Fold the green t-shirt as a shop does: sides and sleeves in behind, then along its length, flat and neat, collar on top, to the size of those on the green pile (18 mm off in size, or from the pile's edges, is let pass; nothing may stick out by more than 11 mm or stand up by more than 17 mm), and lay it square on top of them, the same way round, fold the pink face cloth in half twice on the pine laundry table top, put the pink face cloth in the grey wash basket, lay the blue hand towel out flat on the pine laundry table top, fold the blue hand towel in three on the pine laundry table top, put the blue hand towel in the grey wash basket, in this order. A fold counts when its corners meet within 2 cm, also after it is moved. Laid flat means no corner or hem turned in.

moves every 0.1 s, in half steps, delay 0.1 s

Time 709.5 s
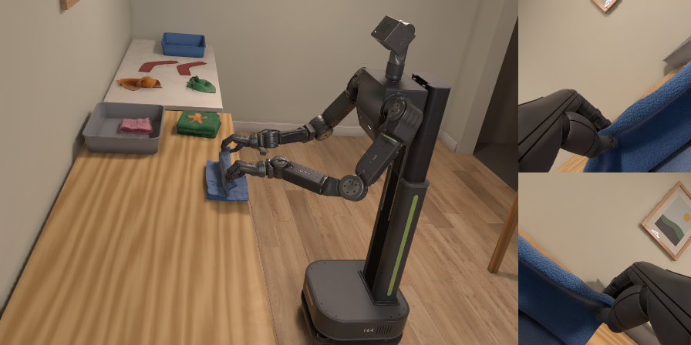C527 R484723725430571492429430491001t512534603i516549605m503548604r490543602l477545591e591707777 L491723667430571491571570508000t513469605i518457606m501458607r489462602l476460592e605706635

R477470497 L477466497
R477468497 L476466495
R477468497 L474466496
R479468497 L474468496
R479468497 L477466497
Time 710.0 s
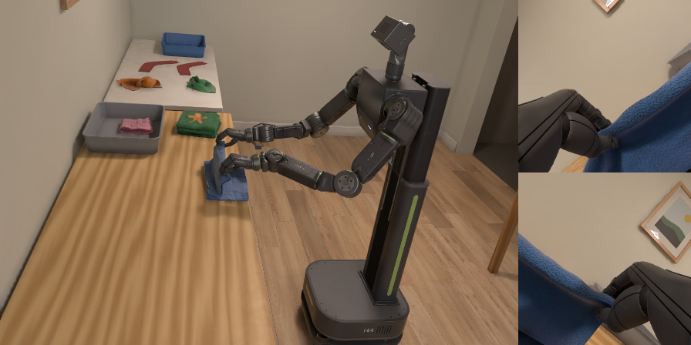C527 R478716724430571492429430491001t512534603i516549605m503548604r490543602l477545591e586704776 L485716666430571491571570508000t513469605i518457606m501458607r489462602l476460592e599703635

R479468497 L479466497
R477466497 L476464495
R479466497 L476464495
R485472499 L485472497
R496482499 L496482499
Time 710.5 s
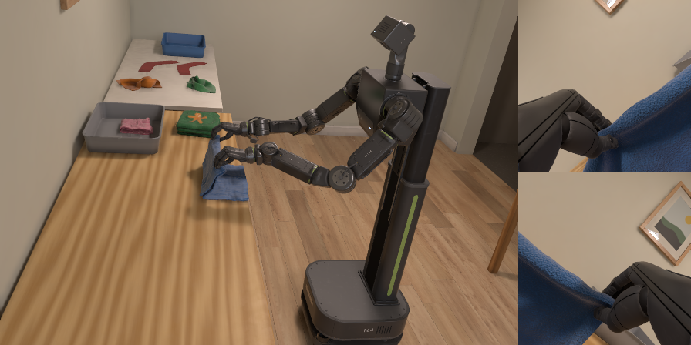C527 R473709724430571492429430491001t512534603i516549605m503548604r490543602l477545591e580700775 L479708665430571492571570508000t513469605i518457606m501458607r489462602l476460592e594699635

R511496502e501500506 L511498502
R523508503e511506510 L523510503e512508491
R530516503e517512510 L530518503
R528516504e518512508 L529518501
R523514503e517512504 L525516502
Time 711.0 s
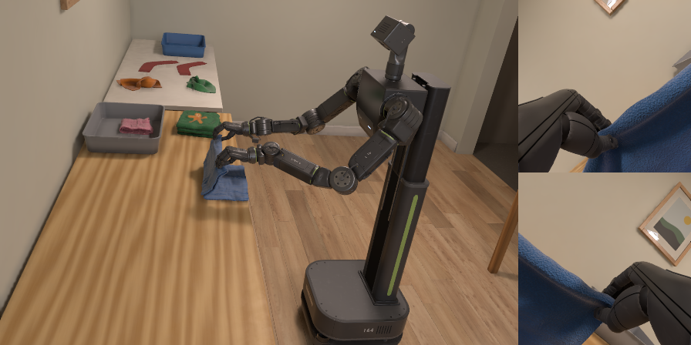C527 R475710724430571492429430491001t512534603i516549605m503548604r490543602l477545591e581700777 L482709666430571491571570508000t513469605i518457606m501458607r489462602l476460592e595699634

R521514503e515510505 L523516503
R521514501e515510503 L521516501
R519514502e515508503 L519516502
R517512502e513508501 L517514502
R517514502e513508501 L517514502
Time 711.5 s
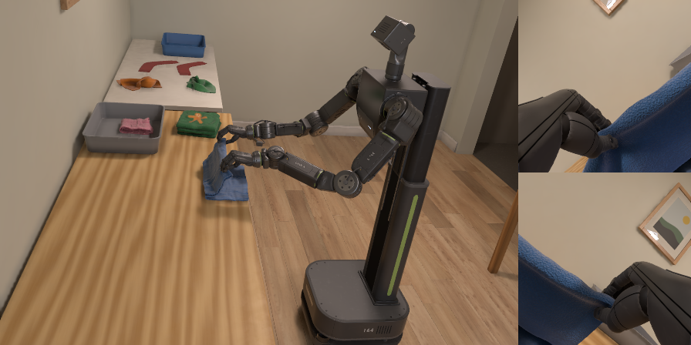C527 R480713724430571492429430491001t512534603i516549605m503548604r490543602l477545591e585703778 L486713666430571491571570508000t513469605i518457606m501458607r489462602l476460592e599702633

R517514502e511508502 L517514502
R515512503e511506502 L516512500
Re506504501
hold
hold
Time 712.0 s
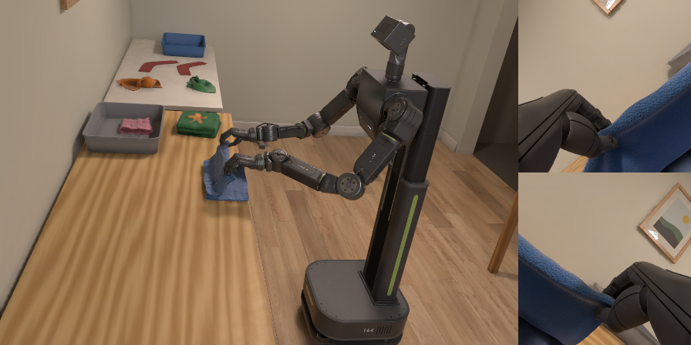C527 R482716725430571492429430491001t512534603i516549605m503548604r490543602l477545591e588705779 L489716666430571492571570508000t513469605i518457606m501458607r489462602l476460592e602704633

R502498500
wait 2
R506498501 L504498501
R508498500 L508498500
R511498502 L511500502
R513498501 L513498501
R515500503 L513498501
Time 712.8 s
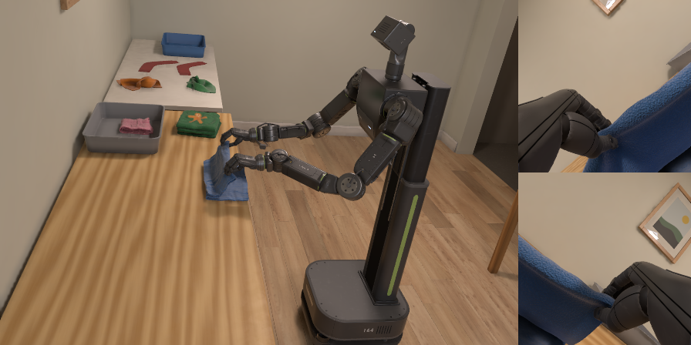C527 R483716725430571492429430491001t512534603i516549605m503548604r490543602l477545591e589705779 L490716666430571491571570508000t513469605i518457606m501458607r489462602l476460592e602704633

R517500502 L515498501502500500500
R517500502 L515500501
R517498502 L515500503
R517498502 L515500503
R515498503 L513498501500500498500
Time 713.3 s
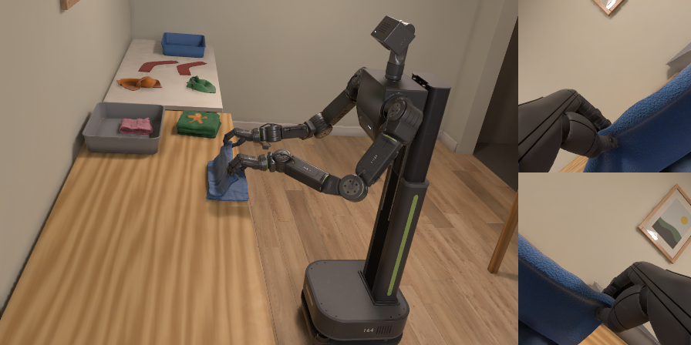C527 R487716725430571492429430491001t512534603i516549605m503548604r490543602l477545591e591706780 L493716667430571492571570509000t513469605i518457606m501458607r489462602l476460592e604705632

R513500501500500498500 L511498502
R510500500 L508498500
hold
R504498501
L504498499
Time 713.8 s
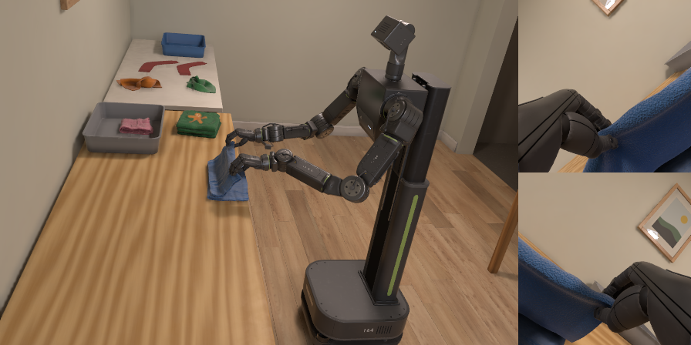C527 R489717725431572492429430491001t512534603i516549605m503548604r490543602l477545591e593706781 L494716667431572492571569509000t513469605i518457606m501458607r489462602l476460592e605706632

hold
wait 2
R508498500 L500498500
R513498501 L500496500
R511496502 L498494500
R506494501498502500500 L498492499
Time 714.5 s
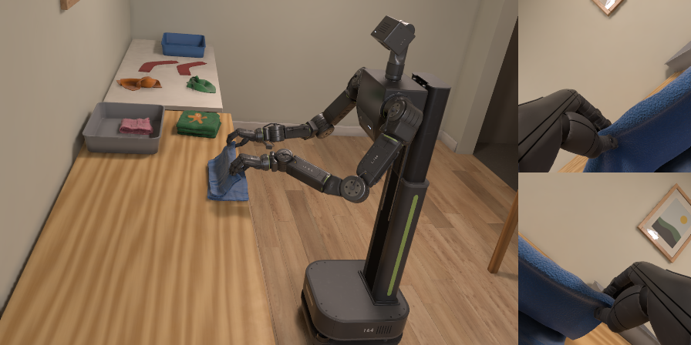C527 R490717726431572492429430491001t512534603i516549605m503548604r490543602l477545591e593707782 L494716667431572492571569509000t513469605i518457606m501458607r489462602l476460592e605706632

R500494500 L494492499
R496492499 L491490498
R491490498500500502500 L489490498499500502500
R487488499 L489488498
R485486497 L487488499
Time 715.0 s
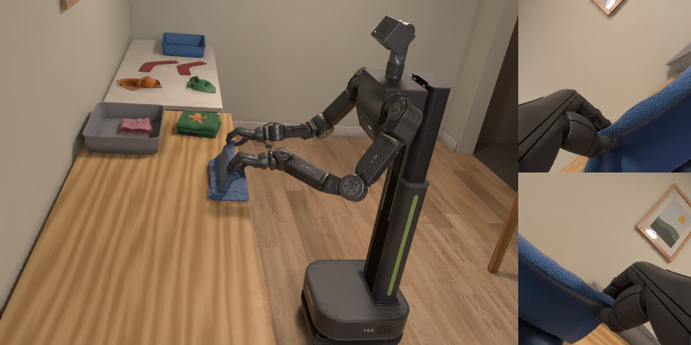C527 R489715726430571492429430492001t512534603i516549605m503548604r490543602l477545591e593706781 L492715667431572492571570508000t513469605i518457606m501458607r489462602l476460592e604705632

R481484498 L487486497500500502500
R481484496500500502500e476488495 L485484497
R479484497 L483484498500500502500
R479482497 L481482498
R479482499 L479482497
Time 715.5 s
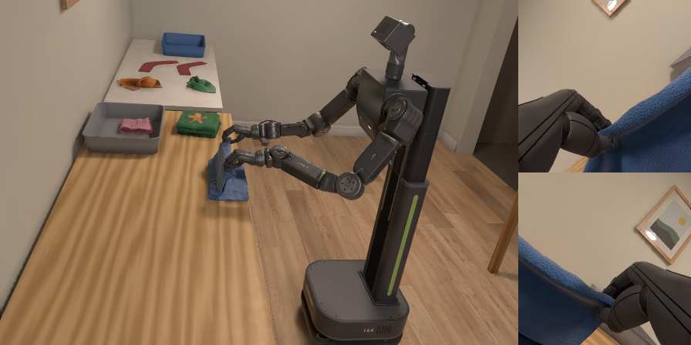C527 R484712725430571492430429492001t512534603i516549605m503548604r490543602l477545591e589704780 L488712666430571492570571508000t513469605i518457606m501458607r489462602l476460592e601704633

R477480497 L476480495
R477482497 L474480496
R477482497 L474482496
R479484497 L479482497
R485486497 L485486497
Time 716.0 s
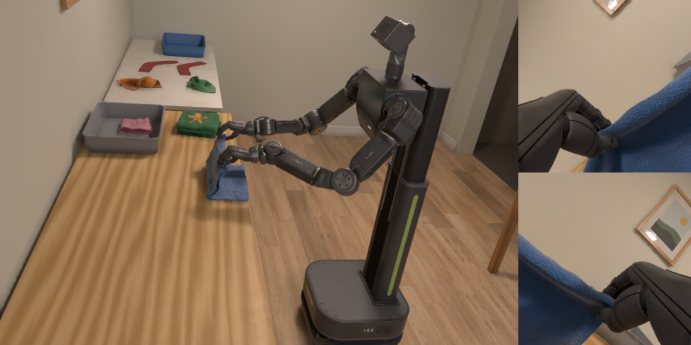C527 R478708724430571492430429492001t512534603i516549605m503548604r490543602l477545591e584702778 L482708666430571492570571508000t513469605i518457606m501458607r489462602l476460592e596701634

R494492499
R506500501 L506500501
R517508502 L517508502e507504494
R523512503 L525514500
R526514504 L525516502
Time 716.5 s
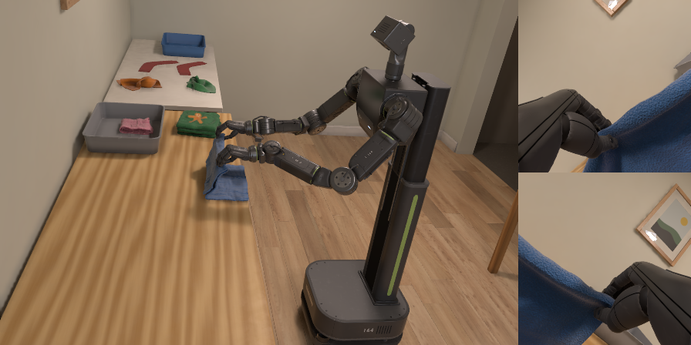C527 R478708724430571492430429492001t512534603i516549605m503548604r490543602l477545591e583701778 L482708666430571492570571508000t513469605i518457606m501458607r489462602l476460592e595700634

R523514503 L523514503
R521514503 L521514501
R519514502 L519514502
R517512502 L519514502
R517512502 L516512500
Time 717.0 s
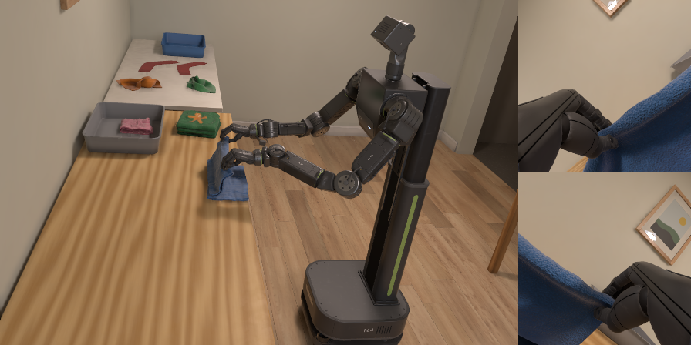C527 R483712725430571492430429492001t512534603i516549605m503548604r490543602l477545591e587704779 L487711666430571492570571508000t513469605i518457606m501458607r489462602l476460592e599702633

R515510501 L516512500
R515510501 L515510501
R513510501 L513512501
R513510501 L513510501
R511508502 L511510502
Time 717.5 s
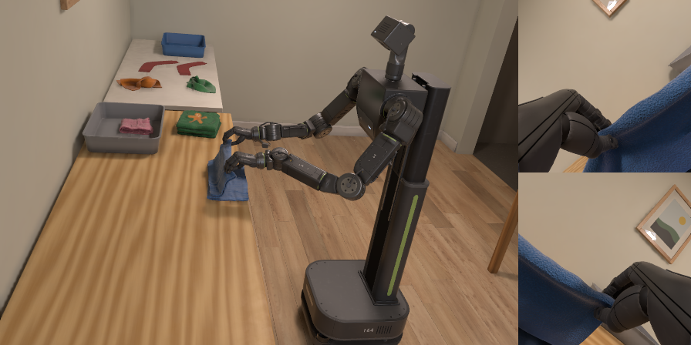C527 R486715725430571492430429492001t512534603i516549605m503548604r490543602l477545591e590706780 L490714666430571492570571508000t513469605i518457606m501458607r489462602l476460592e602704633

R511508502 L511510502
R511508502 L511510502
hold
hold
hold
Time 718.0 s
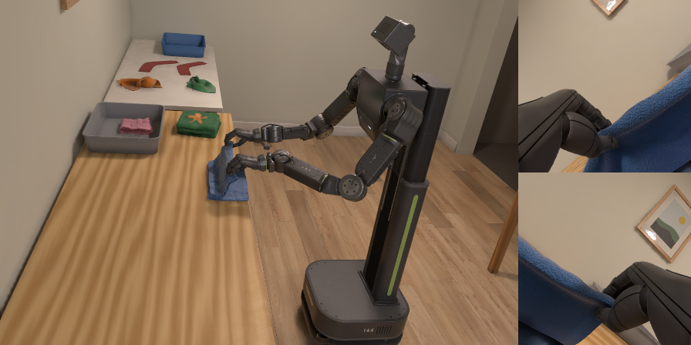C527 R487717725430571492430429492001t512534603i516549605m503548604r490543602l477545591e592707780 L491717667430571492570571508000t513469605i518457606m501458607r489462602l476460592e604706633

hold
R504500499 L504498499
R508500500
R511500502 L504500499
R513498501500500498500e500496510 L504500501500500498500
R513500501 L504500501
R515500501 L506500501
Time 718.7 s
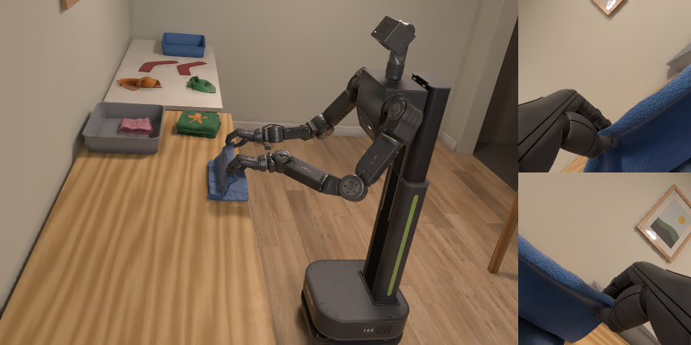C527 R489717726430571492429430492001t512534603i516549605m503548604r490543602l477545591e593707781 L492717667430571492571570508000t513469605i518457606m501458607r489462602l476460592e604706633

R515500501
R515500501500498498500 L506500499500500498500
R513498501 L504500499
R509500502
L502500501
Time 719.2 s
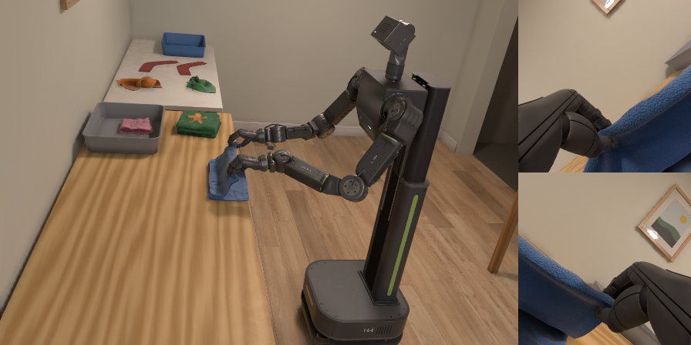C527 R492717726431572491429430492001t512534603i516549605m503548604r490543602l477545591e594707783 L493717667431572492571570508000t513469605i518457606m501458607r489462602l476460592e604706633

R504498501
hold
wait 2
R502502500 L506502499
R504508501 L508506500
R506512501502502500500 L510510500
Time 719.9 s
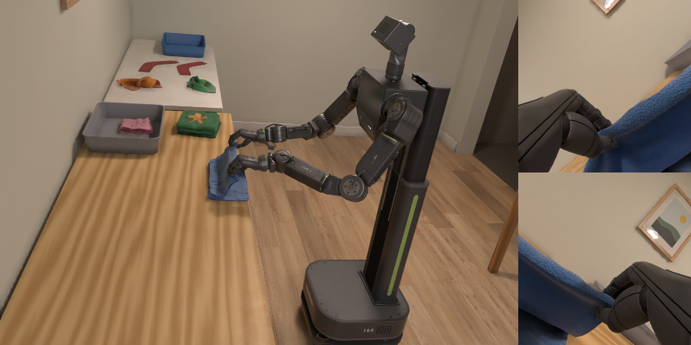C527 R492717726431572491429430492001t512534603i516549605m503548604r490543602l477545591e595707783 L493717667431572492571569508000t513469605i518457606m501458607r489462602l476460592e605706633

R509512502 L510512500
R509514502 L512514499501500498500
R507514503 L513514501
R506516501500500498500 L513516501
R508518500 L515516501
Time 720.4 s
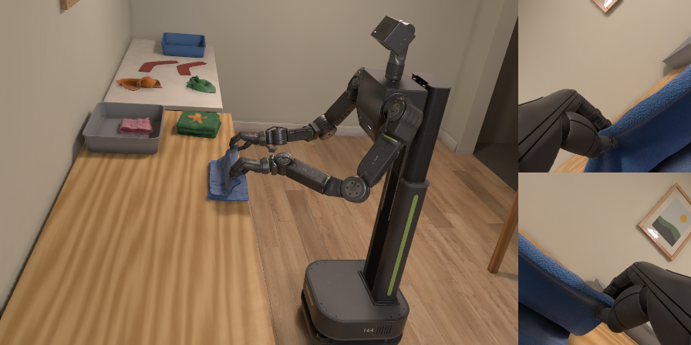C527 R493721726431572492428431492001t512534603i516549605m503548604r490543602l477545591e596708782 L495721667432573492572569509000t513469605i518457606m501458607r489462602l476460592e607707633

R511520502501500498500 L515518501500500498500e508502498
R511522502501500498500 L516520500e507502496
R511522502 L516520500500500498500
R510522500500500498500 L516522500501498498500
R511522502501500496500 L517522502501498496500
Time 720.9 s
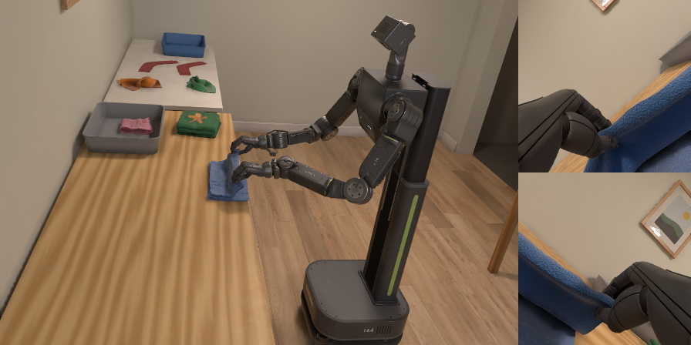C527 R495726726432573493427432491001t512534603i516549605m503548604r490543602l477545591e598709782 L498725667432573492573568508000t513469605i518457606m501458607r489462602l476460592e609708632

R511524502 L517522502
R509524502501500496500 L517522502499500496500
R508522500 L516520500
R508520500499500496500 L515520501501500496500
R508520500501500496500 L515520501501500496500
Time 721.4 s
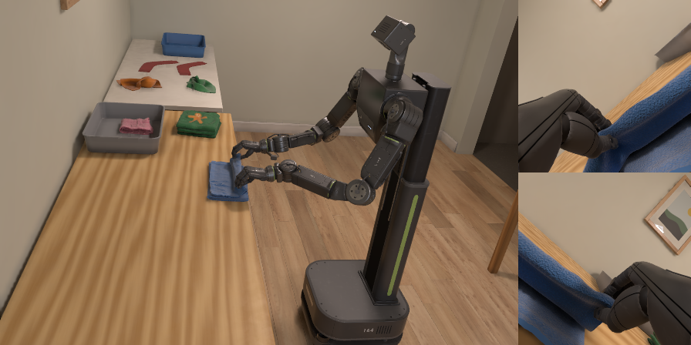C527 R497731727434575493425434491001t512534603i516549605m503548604r490543602l477545591e600710781 L501730668434575492575566509000t513469605i518457606m501458607r489462602l476460592e612710633

R509518502501500496500e499498502 L513518501501500496500
R507516503501500496500e497498503 L513516501501500496500
R507514503e499498502 L511514502501500496500
R506514501499500496500 L511512502501500496500
R506514501501500496500 L510512500
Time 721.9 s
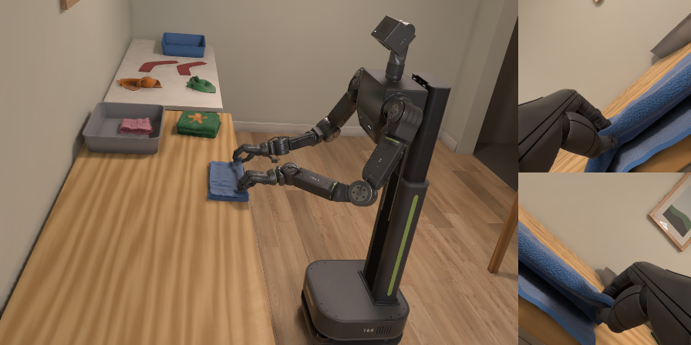C527 R498735727437577493423436491001t512534603i516549605m503548604r490543602l477545591e601710781 L504735668437577492577563510000t513469605i518457606m502458607r489462602l476460592e614710633

R504512501501500496500 L508510500499500496500
L506506501
R502502500
hold
hold
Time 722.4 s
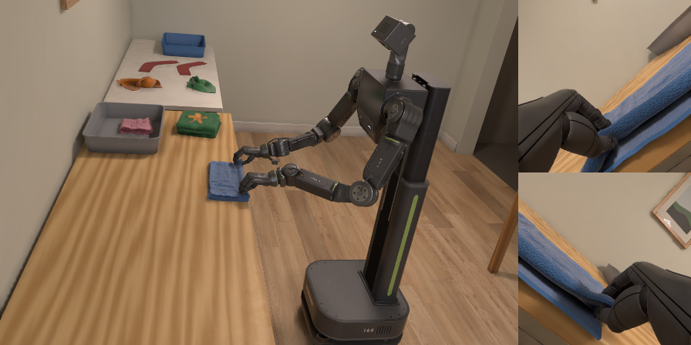C527 R499738727439579493422438491001t512534603i516549605m503548604r490543602l477545591e601710781 L505737668439579492578562510000t513469605i518457606m502458607r489462602l476460592e614711633

hold
L502500500
R502500500
R502502500
L502500500
R504502501 L504502499
R509502502 L508502500
R511502502 L510500500
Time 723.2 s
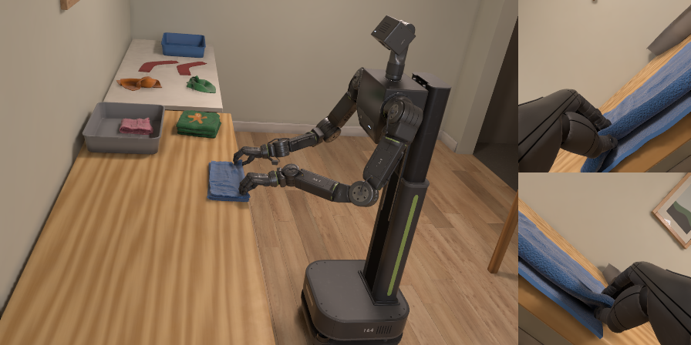C527 R499738727439579493422438491001t512534603i516549605m503548604r490543602l477545591e601710781 L506737668439579492578562509000t513469605i518457606m502458607r489462602l476460592e615711633

R513502501 L513498501
R511502502 L513500501
R511500502 L513502501
R511500502 L510502500
R511500502 L510500500
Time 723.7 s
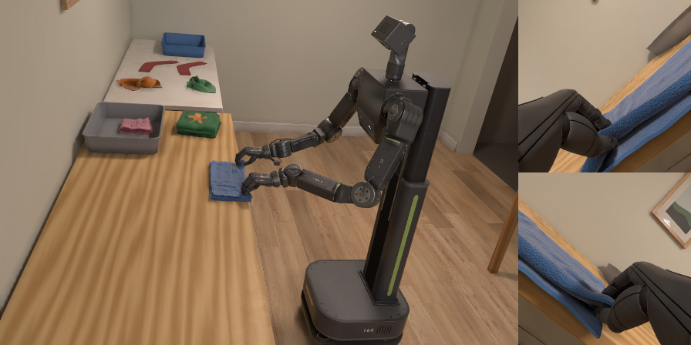C527 R501739727439579493422438491001t512534603i516549605m503548604r490543602l477545591e603711782 L508737669439579492578562509000t513469605i518457606m502458607r489462602l476460592e616711633

R511502502 L510500500
R513502501 L511500502
R513500501 L511500502
R511500502 L511500502
L508502500
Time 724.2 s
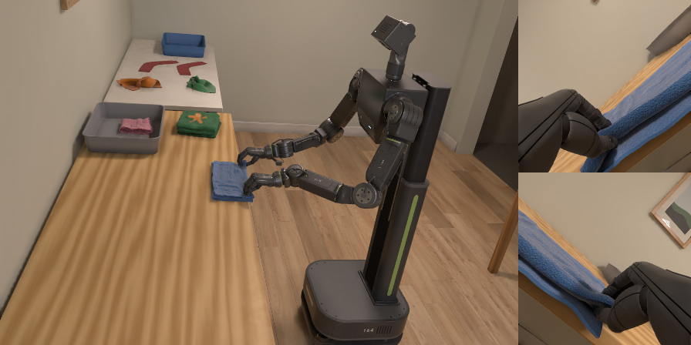C527 R504739727439579493422438491001t512534603i516549605m503548604r490543602l477545591e605711783 L510737669439579492578562509000t513469605i518457606m502458607r489462602l476460592e618712632

R504502501
hold
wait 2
R500496500499500502500t504524488i501484494m500494498r500501500 L502498500501500504500t504469484i497518491m503510494r500499500l500499500
R498492500499500504500t502512495i501491497m500498499r500504500l499504501 L500496500501500506500t502479492i498510495m502505496r500497500l500497500
R496490499498500509500t501498500i502500500m500502501r500507500l499506500 L498494500500500508500t500497498i499496499m501495498r500489500l500490500
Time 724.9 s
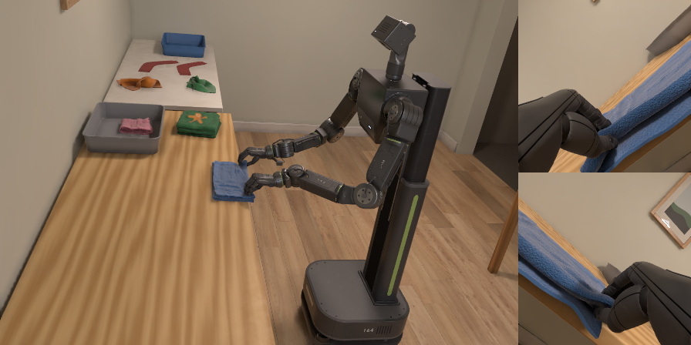C527 R504739728438578493422438491001t512534603i516549605m503548604r490543602l477545591e606711783 L510737669438578492578562510000t513469605i518457606m501458606r489462602l477460592e619712632

R496488499498500509500t500494501i501502500m500503501r500507500l500506500 L498494499498502509500t500498500i499498500m502497499r500493500l500495500
R498488500498500511500t500490501i501506500m500507501r500508500l500506500 L498492499498502511500t500505500i501494499m501493499r500491500l500492500
R500488500499500513500t500492501i501504500m500504501r500504500 L500492498499500513500t500503500i500498499m502496499r500497500l500496500
R500490500497500515500t500492500i500506500m500506500r500506500l500507500 L502492500499500515500t500509499i500492498m502490499r500492500l500492500
R502490500498500517500t500497500i500502500m500502500r500503500l500504500 L504492501498500517500t500503500i500497500m501497500r500497500l500497500
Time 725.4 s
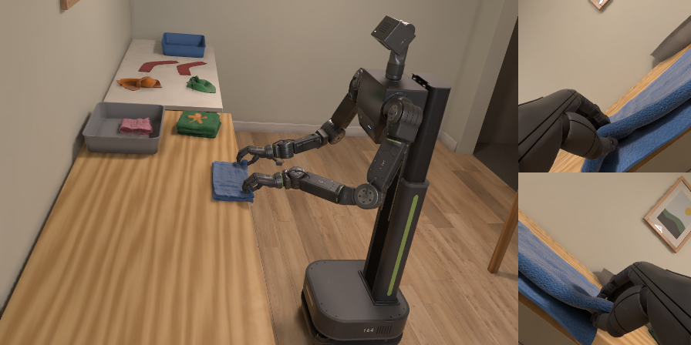C527 R503737727433574492427432491016t512525604i518553605m503554605r490553602l477553592e607712781 L510736669433574492573568509008t513471605i518450605m503450605r489451602l476450592e620713633

R504492501498500519500t500496500i500505500m500505500r500506500l500506500 L504494499498500519500t500506500i500494501m500495501r500493500l500493500
R504494501499500521500t500498500i500503500m500503500r500503500 L504494501497500521500
R506496501497500521500t500496500i500505500m500505500r500505500l500505500 L504494501497500521500t500507500i500493500m499493500r500492500l500492500
R508498500497500521500t500498500i500502500m500502500r500502500l500503500 L506496501497500521500t500502500i500499500m499498500r500498500l500498500
R515498501497500521500t500496500i500504500m500504500r500504500l500504500 L513496501499500521500t500506500i500494500m500494500r500494500l500494500
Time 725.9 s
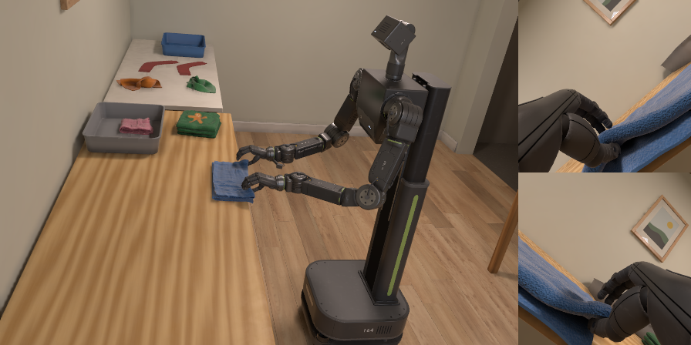C527 R503735728423563491437422493027t512520604i518559605m503559605r490559602l477561592e611715778 L510735669423563491563578507023t513478604i518443606m504443605r489443602l476441592e622714635

R521496501498500519500i500502500m500502500 L519496502499500521500t500502500i500498500m500499500r500498500l501498500
R529496501498500519500t500496500i500503500m500503500r500504500l500503500 L525498502498500519500t500505500i500495500m500495500r500495500l501494500
R533496502498500519500 L530498503498500517500t500502500i500499500m500499500r500499500l500498500
R535498502498500517500t500497500i500503500m500503500r500503500l500503500 L531500503498500517500t500505500i500496500m500496500r500496500l500496500
R533500502497500515500 L533500500497500515500t500502500i500498500m500498500r500498500l500499500
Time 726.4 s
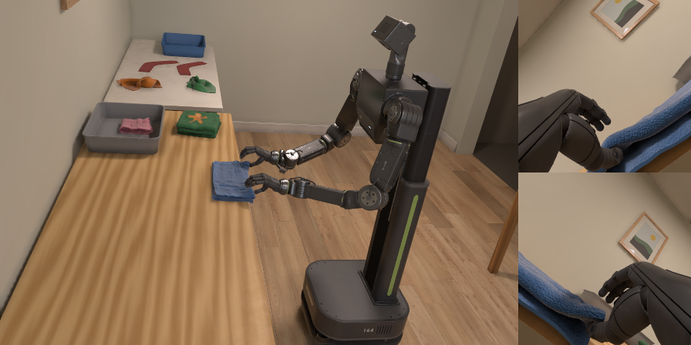C527 R507734728414550490450414494036t512515604i518563605m503563605r489564602l476565592e614715779 L514734669414551490550586506034t512484604i518437605m503437605r489437602l477435592e624714634

R533502500497500513500t501497500i500503500m500503500r500502500l500503500 L531502499499500515500t500504500i500496500m500496500r500496500l500496500
R531504501499500513500r500502500 L530502497499500513500t500502500i500498500m500498500r500498500l500498500
R526504498499500513500t500498500i500502500m500502500r500502500l500502500 L526502496499500513500t500503500i500497500m500497500r500497500l500497500
R522504497499500513500t500498500i500502500m500502500r500502500 L521504495499500513500
R516506496499500513500 L515506494499500513500
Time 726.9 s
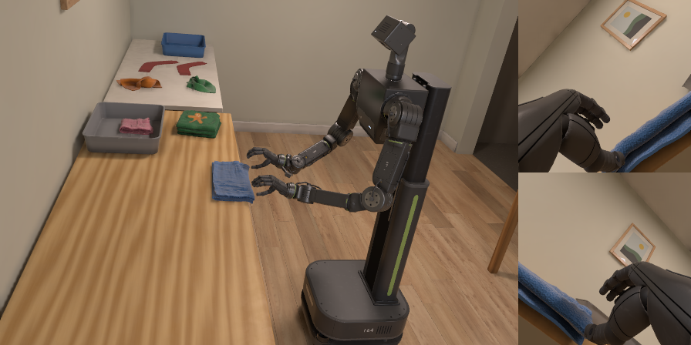C527 R514734728409541489459409495042t513512604i518567605m503567605r489567602l476569592e616714782 L520734669409541490540591505042t512488604i518434605m503434605r489433602l477431592e627714632

R511506495499500513500l500501500 L511508493499500513500t500501500i500499500m500499500l500499500
R509510494498500511500 L508510492498500511500
R508512492498500511500 L508512490498500511500
R506516490498500511500 L506514490498500511500
R504516491498500511500t500499500 L506516490498500511500r500499500
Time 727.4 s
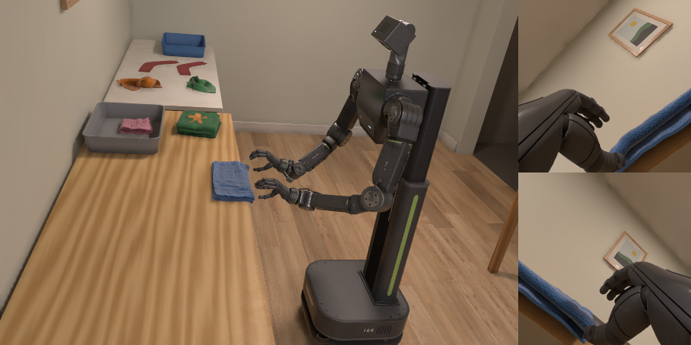C527 R517736727406532489468405496045t513511604i518568605m503568605r489568602l476570592e615715781 L522736667406532489532595504045t512489604i518432605m503432605r489432602l477430592e627714632

R504516491498500511500 L504516491498500511500
R504516493498500511500 L504514491498500511500
L503510495
L503504497
R502500500
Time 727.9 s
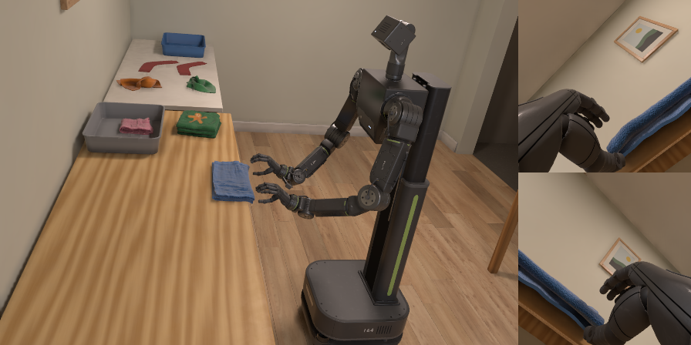C527 R517739725404524489476403497046t513510604i518568605m503568605r489568602l476570592e612715776 L523739665404524489524597503045t512489604i518432605m503432605r489431602l477430592e624714633

hold
hold
R500502500500500502500r500501500 L500502500500498502500t500501500i500499500
R498504500499500506500 L498506500499498506500
R496508501500500508500 L494508499500498508500
